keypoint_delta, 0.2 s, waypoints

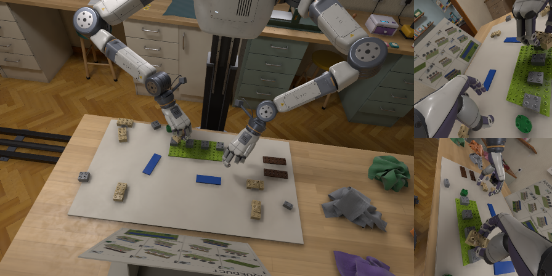R -36 769 637, 0 100 1, 72 1 -69, 26, tips 15 26 124, 23 66 125, 7 66 125, -10 43 56, -22 42 51. L 168 770 533, -1 100 0, 69 0 72, 57, tips 14 -11 124, 23 -82 125, 7 -82 125, -10 -40 65, -21 -39 59. Base. Camera 851, 7 78 63, 100 -9 0

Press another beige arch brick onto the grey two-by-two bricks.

R535498495523500497477500500t503529489i498485495m498485494r500499500l501500500 L562502444469500518532500482t500500500i500499500m500500500r500500499l500500501 B500500500
